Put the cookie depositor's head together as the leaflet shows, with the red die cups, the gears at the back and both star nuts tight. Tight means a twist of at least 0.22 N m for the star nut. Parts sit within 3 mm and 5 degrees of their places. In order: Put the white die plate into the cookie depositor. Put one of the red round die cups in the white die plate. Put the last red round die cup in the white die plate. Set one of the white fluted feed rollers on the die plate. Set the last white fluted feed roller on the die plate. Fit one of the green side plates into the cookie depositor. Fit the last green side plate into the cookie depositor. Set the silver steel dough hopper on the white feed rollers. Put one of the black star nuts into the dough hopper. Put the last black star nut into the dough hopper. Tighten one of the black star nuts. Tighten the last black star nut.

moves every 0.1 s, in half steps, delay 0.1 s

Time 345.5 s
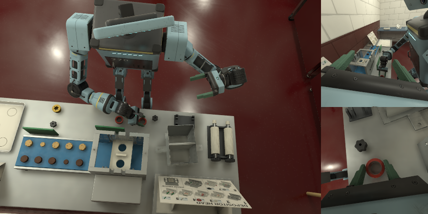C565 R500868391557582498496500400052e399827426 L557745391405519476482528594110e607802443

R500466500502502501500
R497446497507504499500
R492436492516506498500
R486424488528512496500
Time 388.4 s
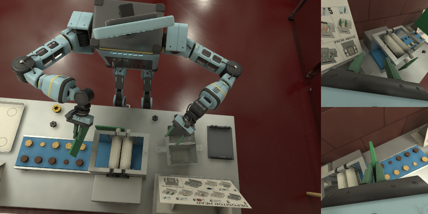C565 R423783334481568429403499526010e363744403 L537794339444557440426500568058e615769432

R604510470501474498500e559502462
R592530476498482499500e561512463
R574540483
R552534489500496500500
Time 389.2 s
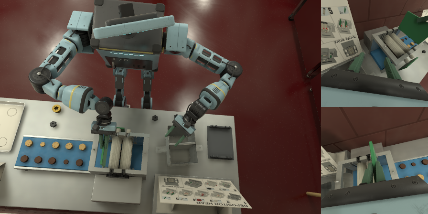C565 R453790326497568427400500504010e382747392 L537794339444557440426500568058e615769432

hold
R497504501
R496510500499502497500
R496512498
R500510500
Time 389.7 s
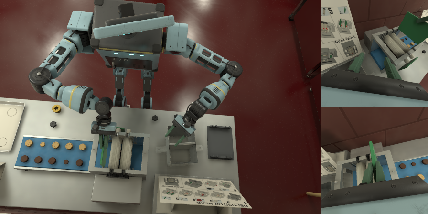C565 R453791326497568427400500505010e382748392 L537794339444557440426500568058e615769432

R502506496
R500504494
R500504496
R500504500497500501500
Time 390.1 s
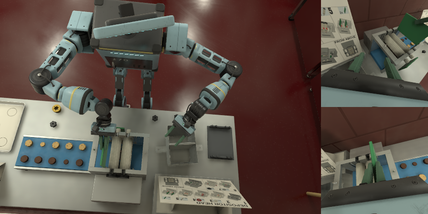C565 R452793325497569427400501505010e382749392 L537794339444557440426500568058e615769432

R499508502493500501500
R500512504494500500500
R500520504494500500500
R500528506494500500500
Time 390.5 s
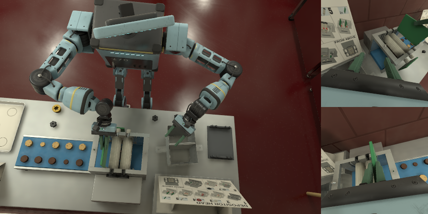C565 R453795326497566425400501505010e382751392 L537794339444557440426500568058e615769432

R500540504
R499548502e503520497
R500556500
R500558500
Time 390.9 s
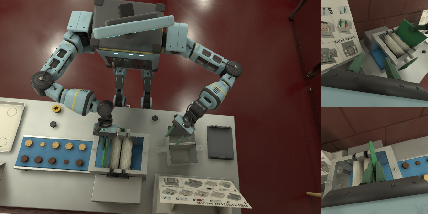C565 R453803326497564423400501505010e382755392 L537794339444557440426500568058e615769432

R499558502
R500554500
R499540502
R499528502
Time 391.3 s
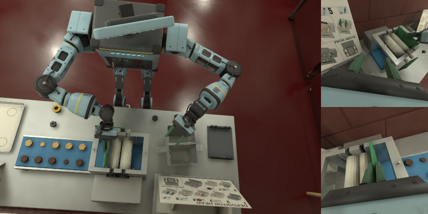C565 R453817326497564423400501505010e383764391 L537794339444557440426500568058e615769432

R500516500
R500512500
hold
hold
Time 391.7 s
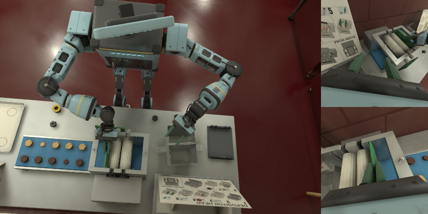C565 R453820326497564423400501505010e383765391 L537794339444557440426500568058e615769432

R499502502500500500522
hold
hold
hold
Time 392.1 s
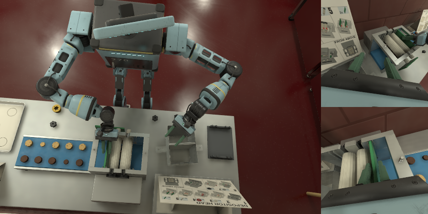C565 R453820326497565424400501505030e383765391 L537794339444557440426500568058e615769432

R499498502
R501484518e497484501
R502468536500498500500
R502462546505490498500
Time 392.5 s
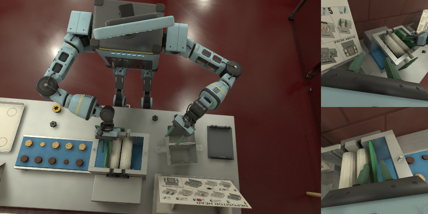C565 R453819328497564424400501505032e383764391 L537794339444557440426500568058e615769432

R501468548515478495500
R500470548523464492500
R499474549526452489500e429464540
R497476553528446486500e426466547
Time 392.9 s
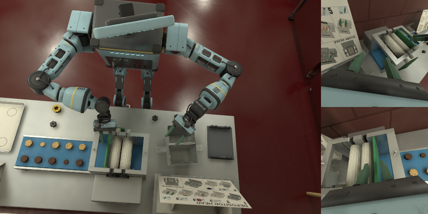C565 R453812338511571431401504489032e373758396 L537794339444557440426500568058e615769432

R496480557526444485500e432474549
R492484560520442484500
R490490561514442482500
R488498560508442480500
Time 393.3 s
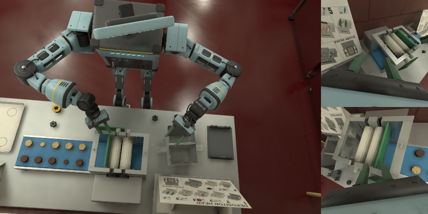C565 R451807351542579456414519452032e359753406 L537794339444557440426500568058e615769432

R485506561504444480500
R481518557497446481500e459552550
R476532553490448483500e465574553
R467556547482448486500e472576551
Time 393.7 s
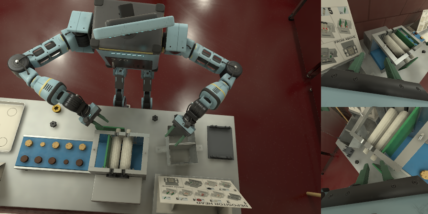C565 R448809364566573481444530423032e348759417 L537794339444557440426500568058e615769432

R460576539474448489500
R458586528468454493500
R459590515464462498500
R464580509470472500500
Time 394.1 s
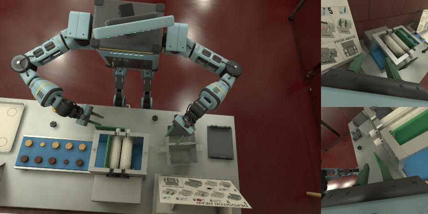C565 R439826372576565496482515403032e343776428 L537794339444557440426500568058e615769432

R474560504478480500500
R486534503485488500500
R495514502
hold
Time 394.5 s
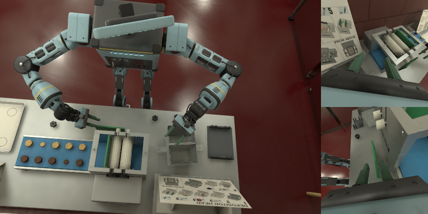C565 R434837374577564496495500400032e342780431 L537794339444557440426500568058e615769432

hold
R520516498
R541532495502500501500
R549540497
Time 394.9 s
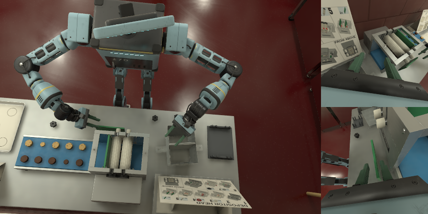C565 R435838373576564496495500400032e343780430 L537794339444557440426500568058e615769432

R547538496e527520468
R540536497
R536530498
R533528499
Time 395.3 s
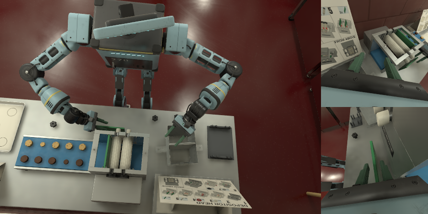C565 R445847373576565497495501400032e349785423 L537794339444557440426500568058e615769432

R529524499
R516514498
hold
R500500500
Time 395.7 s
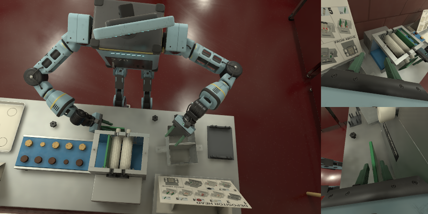C565 R451852372576565496495501400032e353789420 L537794339444557440426500568058e615769432

hold
R500500500500500500468
hold
hold
hold
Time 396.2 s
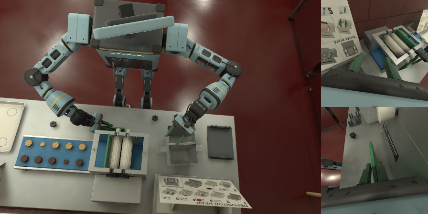C565 R451852372576565496495501400012e353789420 L537794339444557440426500568058e615769432

R500496500
R499478502
R502454501500502500500
R504436502500506500500
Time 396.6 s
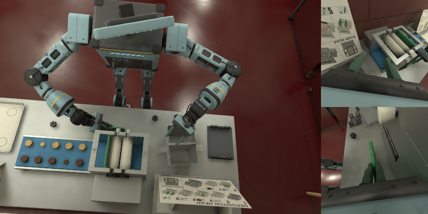C565 R451850373576565496495501400010e353788420 L537794339444557440426500568058e615769432

R508424506500510500500
R513410510500516500500
R517400511500520500500e483442499
R517396511500522500500
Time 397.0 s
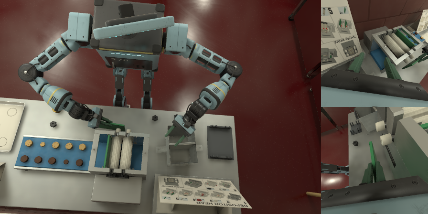C565 R453834373575565490487500401010e349779420 L537794339444557440426500568058e615769432

R519396512502522501500
R517396511502524501500
R518396508500526500500
R524398499500530500500e513460475
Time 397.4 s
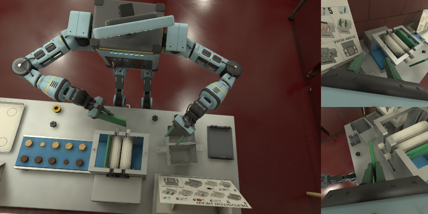C565 R457808376571566475467500405010e347767419 L537794339444557440426500568058e615769432

R530404485502536501500e529458456
R538416462502544501500e552464437
R545432439502552501500e574470422
R548456421502558501500e593476418
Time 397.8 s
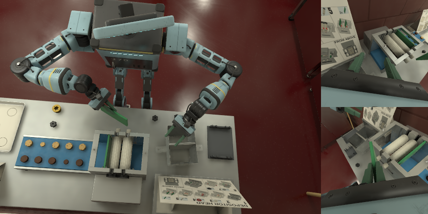C565 R463791372563566459445500416010e353760411 L537794339444557440426500568058e615769432

R549478408500560500500e607484421
R549494403500560500500e612490430
R546504405502558501500e616494440
R544510406502556501500e620496452
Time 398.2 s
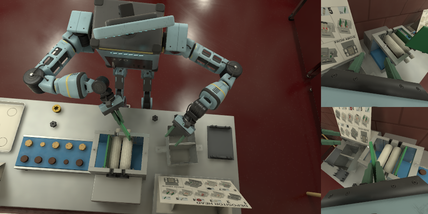C565 R475784351536567435412500452010e382756391 L537794339444557440426500568058e615769432

R544516406502554501500e619498463
R542520411502550501500
R535522421502546501500
R527518440500536500500
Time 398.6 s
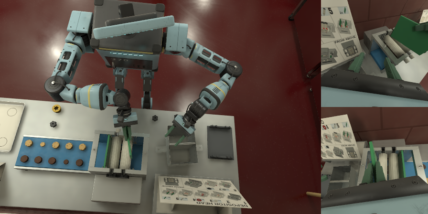C565 R484787334511568428401500485010e402756386 L537794339444557440426500568058e615769432

R517514459500524500500
R507510479
hold
R498504499500500500500
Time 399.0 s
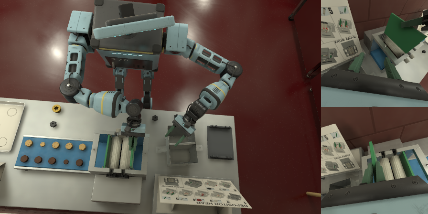C565 R488789324497568427400500504010e415757385 L537794339444557440426500568058e615769432

hold
hold
R497506501
R497512501499502502500
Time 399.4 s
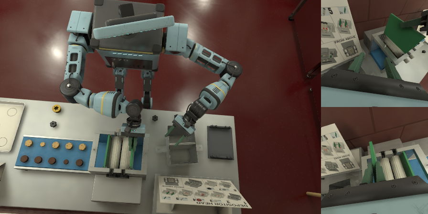C565 R488790324497568427400500504010e415757385 L537794339444557440426500568058e615769432

R498514499
R500512500
R500506496
R499502493
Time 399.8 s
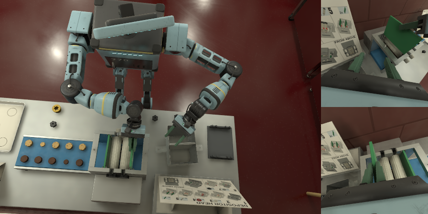C565 R488793324496568427400499505010e416758385 L537794339444557440426500568058e615769432

R500504496
R500506500498500499500
R498510504496500500500
R500514506493500501500
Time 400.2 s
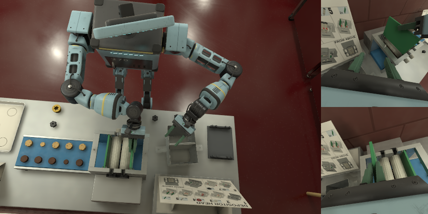C565 R488794324496568426400500505010e416759385 L537794339444557440426500568058e615769432

R500520506493500501500
R500528506
R498538504
R499548502
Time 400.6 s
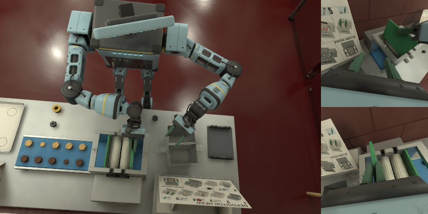C565 R488798325496564424400500505010e415762385 L537794339444557440426500568058e615769432

R499558502
R500560500
R500558500
R499552502
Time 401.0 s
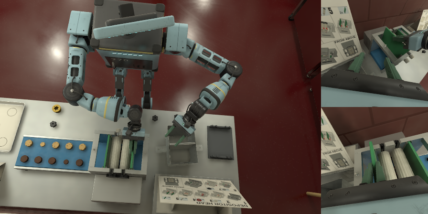C565 R488810325496564423400500505010e415768386 L537794339444557440426500568058e615769432

R499540502e504514502
R499528502
R497516501
R498510499
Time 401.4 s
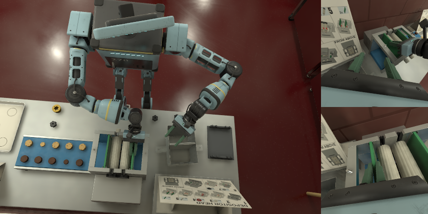C565 R488820325496564423400500504010e416773387 L537794339444557440426500568058e615769432

R498504499500502500500
hold
hold
R498504499500502500522 L500500500500500500482
